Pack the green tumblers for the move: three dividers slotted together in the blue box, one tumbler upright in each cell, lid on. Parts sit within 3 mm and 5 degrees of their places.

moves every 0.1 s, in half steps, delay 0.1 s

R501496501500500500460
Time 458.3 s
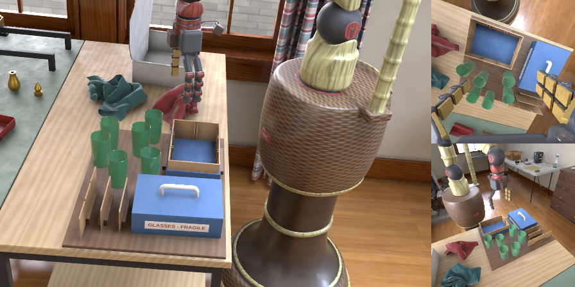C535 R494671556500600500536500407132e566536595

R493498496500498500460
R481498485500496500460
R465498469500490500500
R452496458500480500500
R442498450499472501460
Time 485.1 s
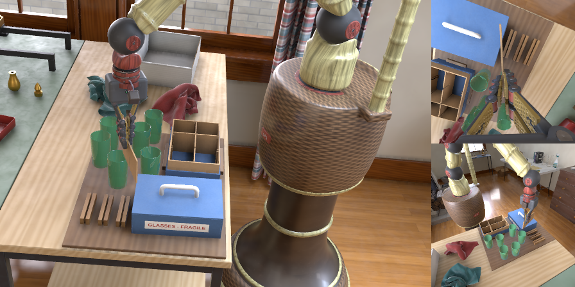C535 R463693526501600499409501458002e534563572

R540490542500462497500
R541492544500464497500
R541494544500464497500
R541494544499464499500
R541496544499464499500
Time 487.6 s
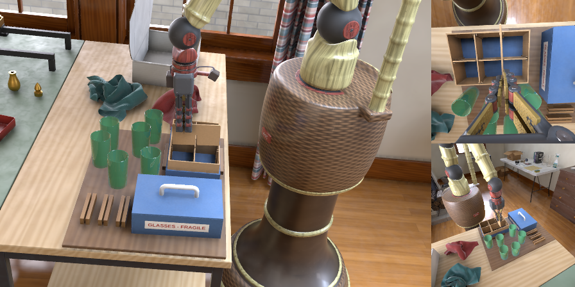C535 R497704563507600500501500400002e548550589

R499506501
R499506501
R499508501
R500510503
R503512503500500506500
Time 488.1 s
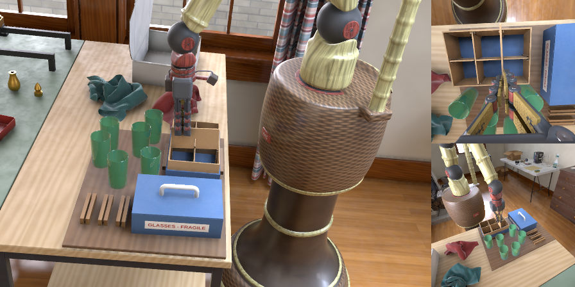C535 R496707562507600500501500400002e546552588

R507516502500500508500
R507526502500500508500
R506538503500500508500
R504546504500500506500
R503546503
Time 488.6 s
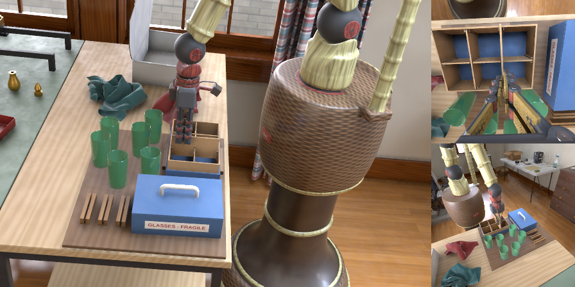C535 R497715563500600500501500400002e545555587

R501538501
R501528501
R501514501
hold
hold
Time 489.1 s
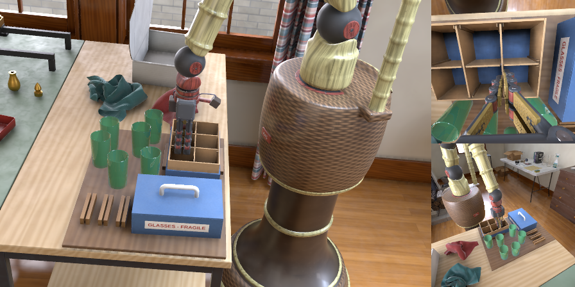C535 R497723562500600500501500400002e540560584

hold
R503500503500500500514
hold
hold
hold
hold
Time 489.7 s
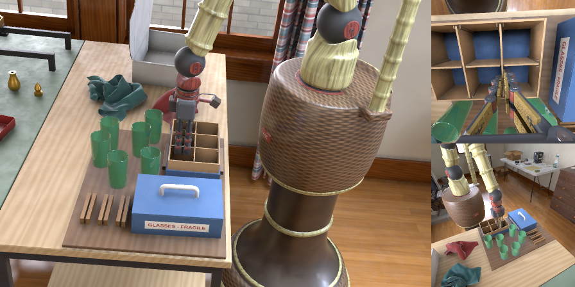C535 R497723563500600500501500400007e540561584

hold
hold
hold
R500488503
R499472501
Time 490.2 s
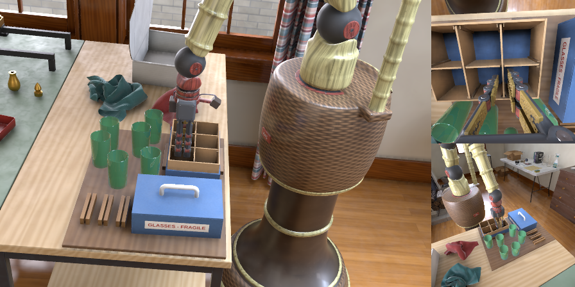C535 R497723563500600500501500400020e540561584

R500452500
R499436499
R486432488500500500540
R465436472500500500540
R443452455500500500540
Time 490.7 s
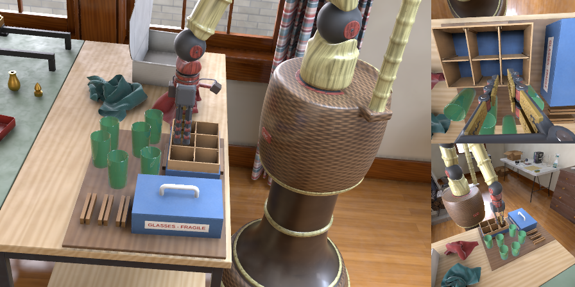C535 R495710560500600500501500400020e546553587

R432474443500500500540
R434492444500500500540
R443498452500500500540
R459502465
R474506478
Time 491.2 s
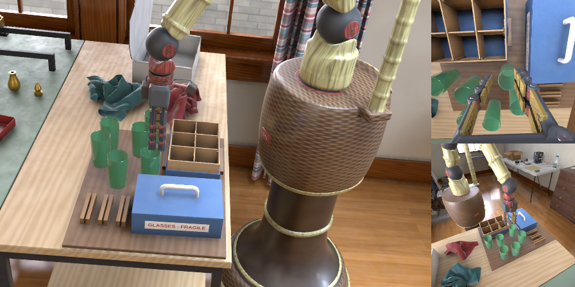C535 R479705546500600501501501400053e541557581

R486506491
hold
R499498501
hold
hold
hold
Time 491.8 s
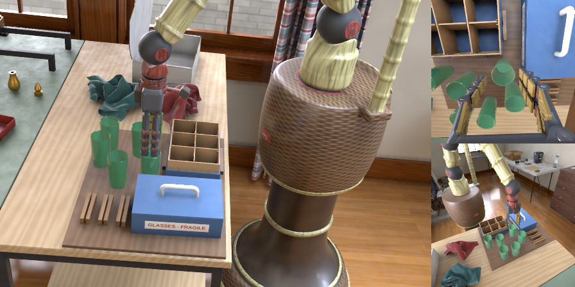C535 R476707543500600500501500400071e538560579

hold
R503508503497500500500
R503520503
R503530503
R501532501500500500482
R501526501
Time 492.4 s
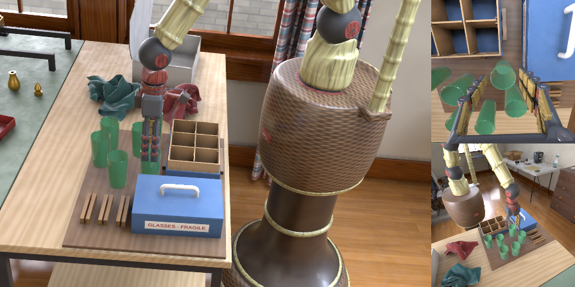C535 R476712543500600499501499400071e536562578

R501518501
R500506503
hold
hold
R501496501
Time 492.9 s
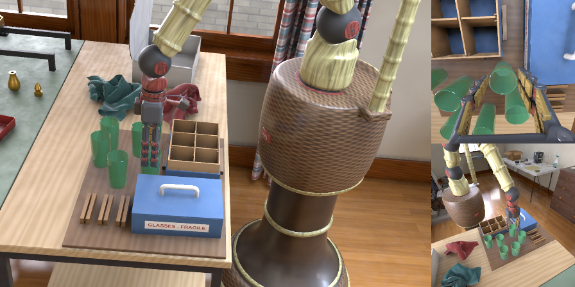C535 R476716543500600500501500400060e534565577

hold
hold
hold
hold
R501480501
R503460503
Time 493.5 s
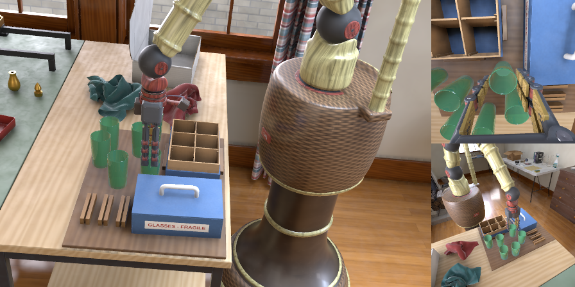C535 R476716543500600500501500400056e534565577

R503436503499496501500
R508420506500490500500
R518406510500484500500
R532406516500482500500
R556426527500480500500
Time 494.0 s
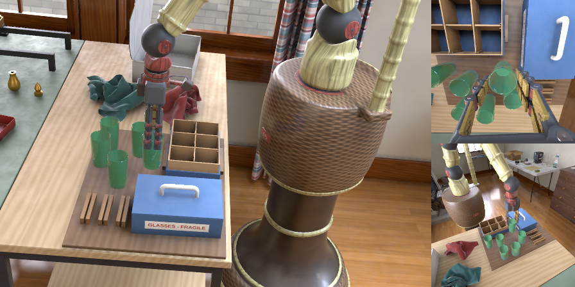C535 R478700544499600499508499400056e543555581

R574456537501480499500
R578488539501482499500
R566510532501484499500
R545524521500490497500
R521524510
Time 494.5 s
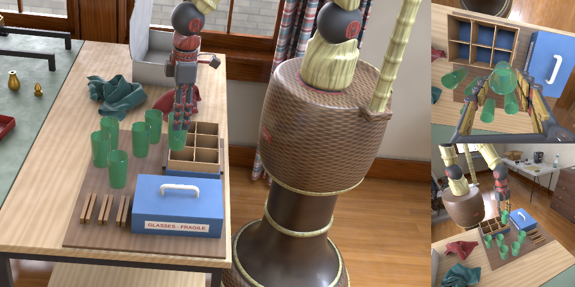C535 R495691552499600500524500403056e557544588

R508514506500498500500
hold
R503494503500500500500
hold
R500500503
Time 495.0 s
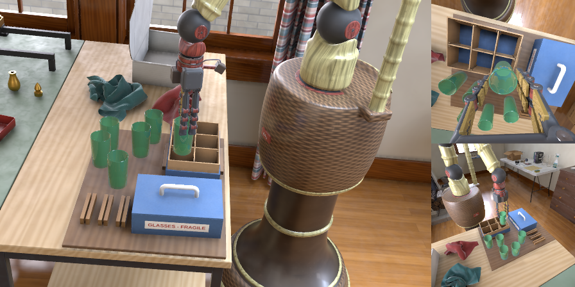C535 R497695554500600500527500404056e557545588

R501518504
R501536504
R503554503
R503564503
R503560503500500500500
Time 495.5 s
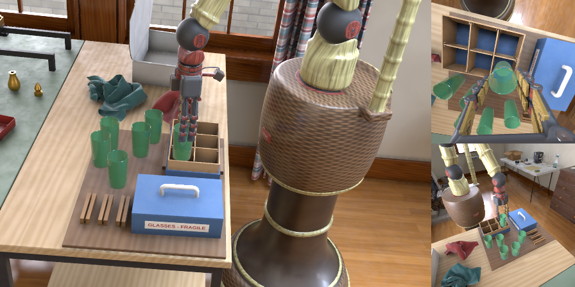C535 R497700554500600500526500404056e552549586

R501546501
R501530501
R503518503500500500515
R500506503
hold
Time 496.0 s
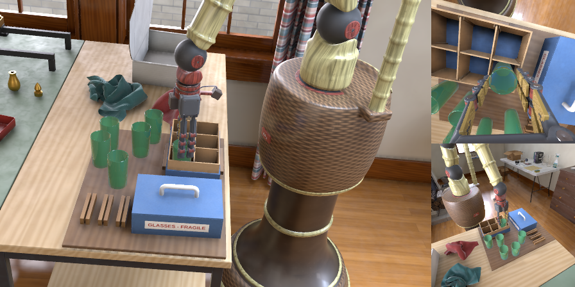C535 R497715554500600500526500404056e545556582

hold
hold
hold
hold
hold
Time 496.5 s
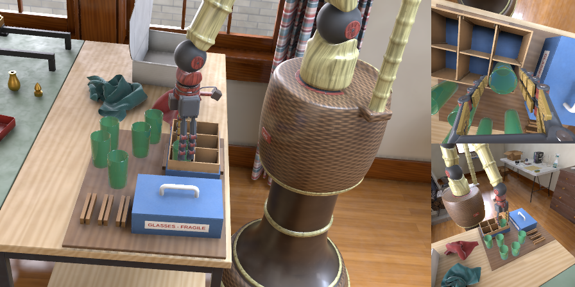C535 R497715554500600500526500404071e545556582

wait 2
R503482503
R501462501
R499440501
R493430504500496500500
R464432506500488500500
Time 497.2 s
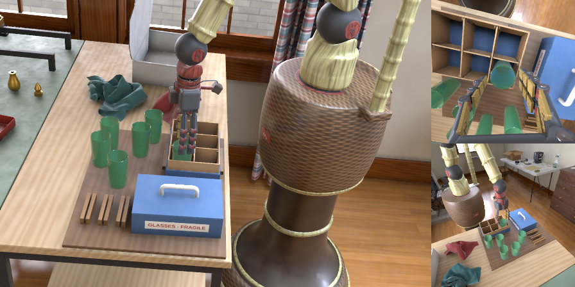C535 R497710554500600500526500404071e549552584

R433442508500478500500
R411462510500472500500
R402478510500470500500
R402490513500468500500
R403494512500468500500
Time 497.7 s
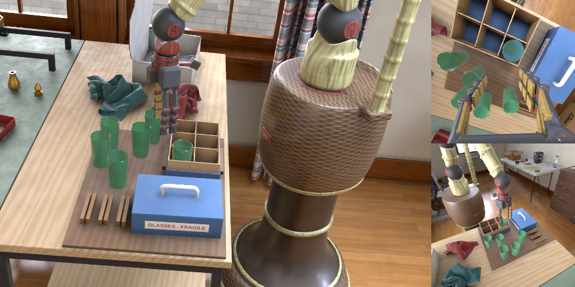C535 R482696555500600500543500410071e545551587

R403498512500470503500
R402502510500470503500
R403510512500470503500
R408520510500470503500
R423530509500474503500
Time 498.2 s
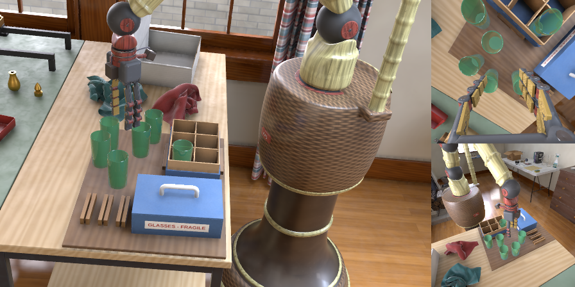C535 R453697557501600500569499428071e529562587

R443536507500480503500
R469536505500488503500
R489528503500494503500
R501514501
hold
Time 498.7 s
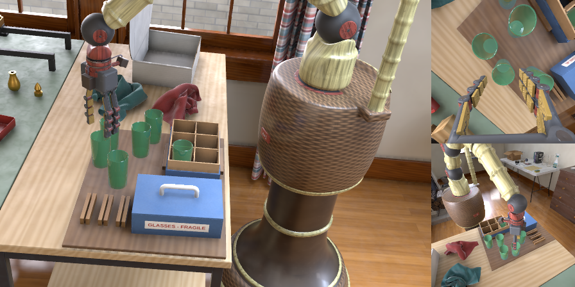C535 R439706558500600500580500440071e519573586

hold
hold
hold
hold
R501508501
R500520500
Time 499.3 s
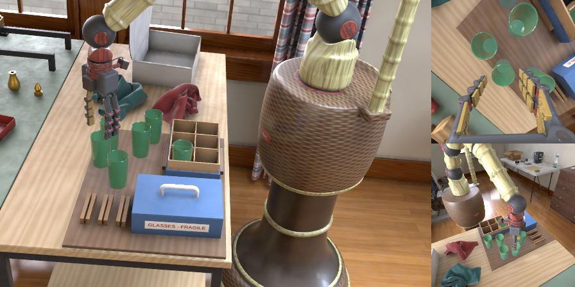C535 R439707558499600500580500440071e519573586

R501530501
R501532501500500500482
R501528501
R501518501
R501506501
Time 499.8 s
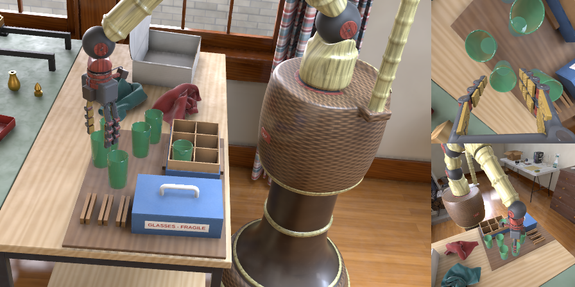C535 R439715557500600500580500440071e516578585

R500498503
hold
hold
hold
hold
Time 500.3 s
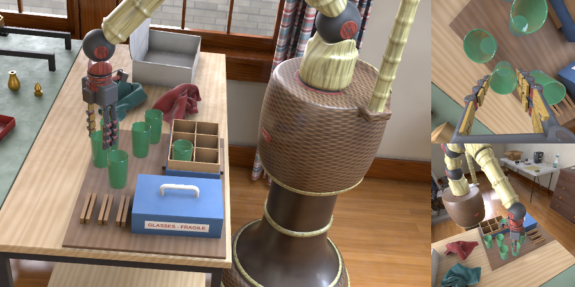C535 R439716558500600500580500440056e516579585

hold
R501480501
R501460501
R506434503
R514420506499498499500
R529410508499496499500
